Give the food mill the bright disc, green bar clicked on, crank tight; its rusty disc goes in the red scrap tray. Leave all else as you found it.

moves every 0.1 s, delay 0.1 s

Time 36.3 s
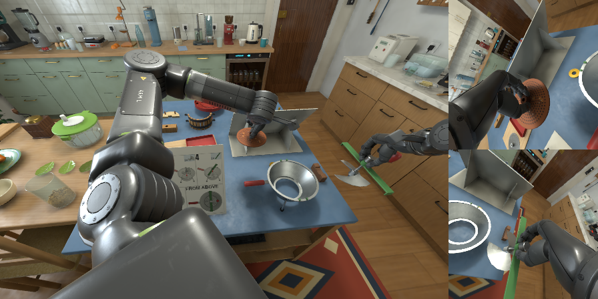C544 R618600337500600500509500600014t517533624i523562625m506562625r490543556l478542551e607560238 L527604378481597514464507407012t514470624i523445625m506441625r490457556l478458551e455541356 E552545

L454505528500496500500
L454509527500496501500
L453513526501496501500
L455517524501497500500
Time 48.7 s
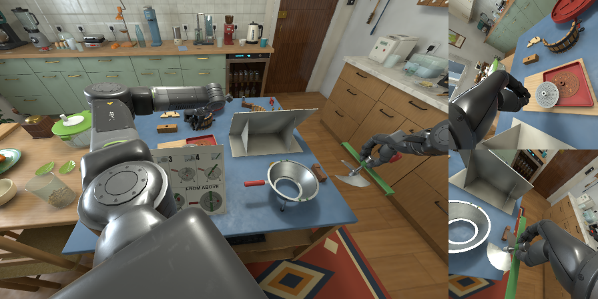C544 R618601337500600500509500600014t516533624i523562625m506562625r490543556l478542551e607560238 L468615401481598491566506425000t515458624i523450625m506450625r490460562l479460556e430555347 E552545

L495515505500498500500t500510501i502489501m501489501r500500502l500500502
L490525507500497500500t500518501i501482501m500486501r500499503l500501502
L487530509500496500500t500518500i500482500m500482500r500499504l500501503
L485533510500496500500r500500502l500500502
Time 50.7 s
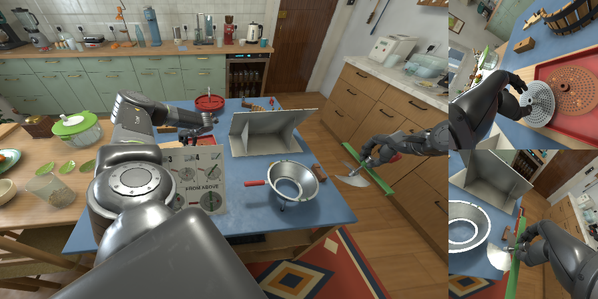C544 R618601337500600500509500600014t516533624i523562625m506562625r490543556l478542551e607560238 L453654410483598488575505434034t515478624i524428626m506428625r490460566l479461560e439563352 E552545

L501513500
L501507500
hold
hold
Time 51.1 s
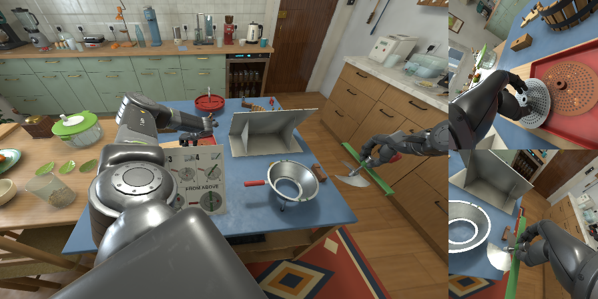C544 R618601337500600500509500600014t516533624i523562625m506562625r490543556l478542551e607560238 L453658410483598488575505435034t515478624i524428626m506428625r490460566l479461560e442565352 E552545

Lt500498500i500504500m500503500
Lt500495500i500506500m500505500
L501501501i500506500m500505500
Lt500496500i500507500m500505500
Lt500496500i500506500m500505500
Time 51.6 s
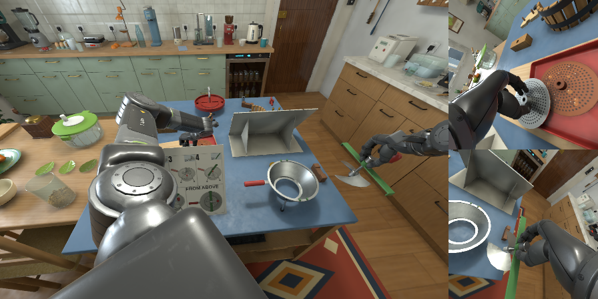C544 R618601337500600500509500600014t516533624i523562625m506562625r490543556l478542551e607560238 L453658410483598488575505435024t515473624i524435626m506433625r490460566l479461560e442565352 E552545

Lt500496500i500507499m500505500
Lt500496500i499507499m500505500
Lt500501500i499506500m500501500
Lt500497499i499501500m500502499
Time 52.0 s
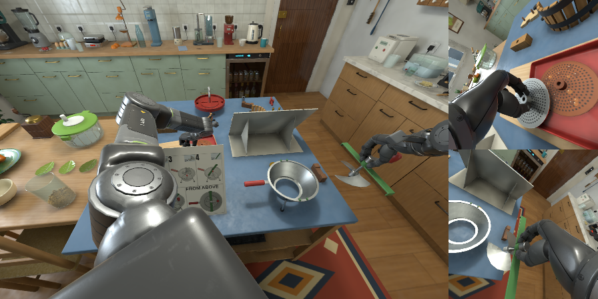C544 R618601337500600500509500600014t516533624i523562625m506562625r490543556l478542551e607560238 L453658410483598488575505435015t515471625i524442625m507438626r490460566l479461560e442565352 E552545

Lt501490497i499502498m500504498r500500498l500499498
Lt501486496i499503498m499505498r500500497l501500497
Lr500500497l501500497
Li499504498m500506497r500500497l501499497
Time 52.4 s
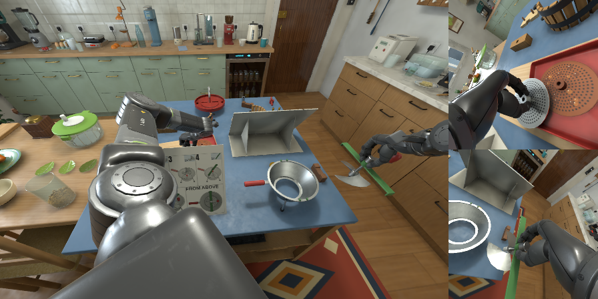C544 R618601337500600500509500600014t516533624i523562625m506562625r490543556l478542551e607560238 L453658410483598488575505435013t516468624i523443625m506438625r490460564l479461557e442565352 E552545

Lm500507497r500500497l501500498
Li499504499r500500497l500500498
Lt500489497r500500497l500500498
Ll500500498
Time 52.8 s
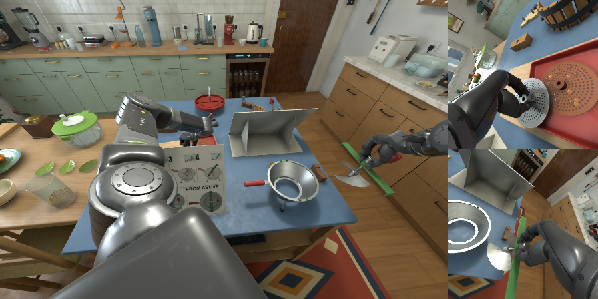C544 R618601337500600500509500600014t516533624i523562625m506562625r490543556l478542551e607560238 L453658410483598488575505435012t516468624i523443625m506438625r490460560l479461554e442565352 E552545

L501498500t500488496i500505498m500508497r500499497l500499498
L501483500500503500500t500487496
L500466499500506500500l500499499
L499453498500509500500r499499499l500499499
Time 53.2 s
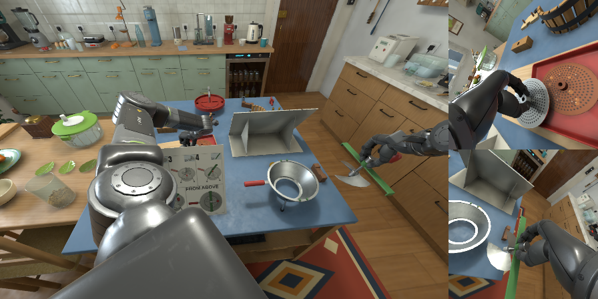C545 R618601337500600500509500600014t516533624i523562625m506562625r490543556l478542551e607560238 L453653410483598489573505432011t515468624i524445624m506438625r491459557l479459552e440564351 E552545

L501447496500510500500t500485496m500510496
L509445494500512500500r499499499l500499499
L518448492500514500500i499504499r500499499
L531454490500515501500t501485495m499511496
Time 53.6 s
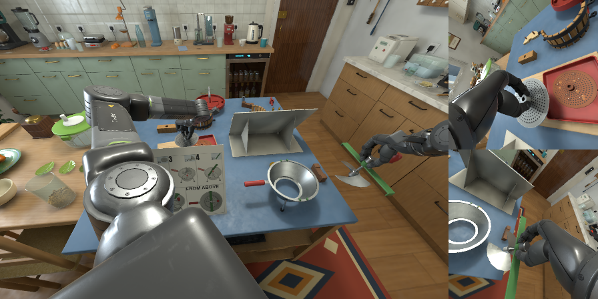C544 R619601337500600500509500600014t516533624i523562625m506562625r490543556l478542551e608560238 L455631408481598492562505422011t515467624i524445624m507438625r490458556l478458551e428557346 E552545

L540462487500515501500
L548473485499515500500
L552480484499515500500
L555486483500515500500
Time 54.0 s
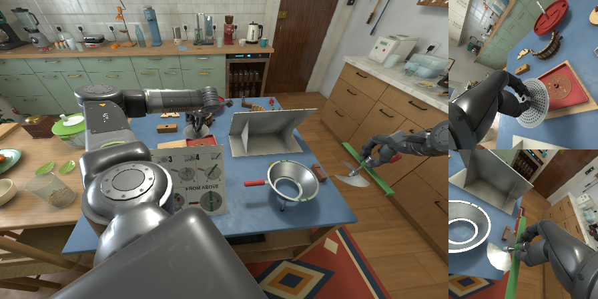C544 R619601337500600500509500600014t516533624i523562625m506562625r490543556l478542551e607560238 L472616403480598496543506410011t515467624i524445625m506438626r490458556l478458551e426555345 E552545

L555489482500515500500
Re505498494 L555493480500515500500e515498509
L555496479500515500500
L555500477500516500500
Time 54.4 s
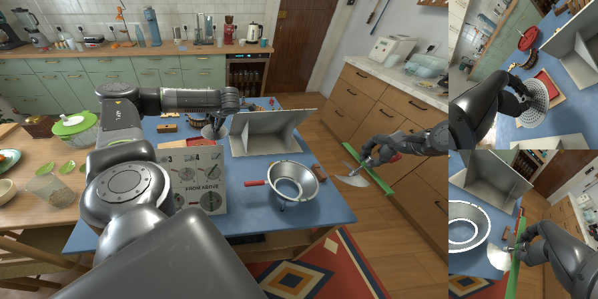C544 R618601337500600500509500600014t516533624i523562625m506562625r490543556l478542551e607560238 L494612395479598502522506403011t515467624i524445625m506438626r490458556l478458551e435556350 E552545

L553505476499516500500
L553508475499516500500
L552511475500516500500e524502508
L552513473500516500500e527500508
